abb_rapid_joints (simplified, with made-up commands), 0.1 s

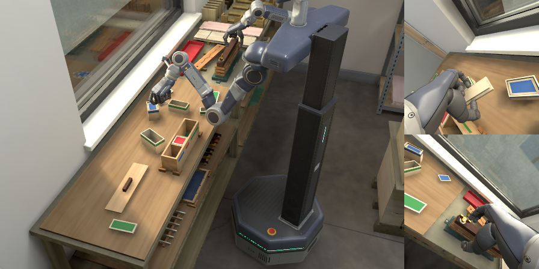R joints 60 75 -75 109 67 -75 21, 493 -200 1031, -1 0 -100, 92 39 -1, 56, tips 15 11 125, 23 82 125, 7 82 125, -10 41 66, -22 39 60. L joints 22 36 -17 95 -27 -113 54, 491 379 966, 0 1 -100, -25 -97 -1, 20, tips 17 -22 106, 17 -70 107, 6 -45 64, -10 -41 58, -22 -41 52. Torso joints 601. Base. Camera -696 1473 2117, 50 -58 -64, -77 -64 -2
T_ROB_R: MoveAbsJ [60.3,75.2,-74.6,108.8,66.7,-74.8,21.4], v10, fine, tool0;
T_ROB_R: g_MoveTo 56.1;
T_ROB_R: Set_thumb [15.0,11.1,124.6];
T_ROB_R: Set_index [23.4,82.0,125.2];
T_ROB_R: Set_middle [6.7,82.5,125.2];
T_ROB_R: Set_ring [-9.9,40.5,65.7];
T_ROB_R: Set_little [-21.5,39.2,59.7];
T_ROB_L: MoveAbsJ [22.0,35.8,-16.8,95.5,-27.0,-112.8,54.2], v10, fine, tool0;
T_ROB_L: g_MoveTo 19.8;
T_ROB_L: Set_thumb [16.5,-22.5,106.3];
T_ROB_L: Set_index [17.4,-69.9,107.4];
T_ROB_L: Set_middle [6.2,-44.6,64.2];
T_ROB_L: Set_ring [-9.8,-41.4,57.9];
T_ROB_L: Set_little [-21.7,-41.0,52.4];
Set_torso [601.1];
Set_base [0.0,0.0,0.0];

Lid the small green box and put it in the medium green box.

T_ROB_R: MoveAbsJ [50.1,76.6,-75.6,106.2,62.0,-75.1,30.2], v500, fine, tool0;
T_ROB_R: g_MoveTo 56.4;
T_ROB_R: Set_thumb [15.2,11.4,124.6];
T_ROB_R: Set_index [23.4,82.1,125.2];
T_ROB_R: Set_middle [6.6,82.6,125.2];
T_ROB_R: Set_ring [-9.9,40.7,65.7];
T_ROB_R: Set_little [-21.2,39.3,59.1];
T_ROB_L: MoveAbsJ [23.9,35.5,-17.4,101.0,-23.5,-112.9,45.7], v300, fine, tool0;
T_ROB_L: g_MoveTo 4.6;
T_ROB_L: Set_thumb [16.1,-24.4,105.2];
T_ROB_L: Set_index [18.0,-65.4,106.1];
T_ROB_L: Set_ring [-10.0,-40.8,58.5];
T_ROB_L: Set_little [-21.4,-41.1,52.3];
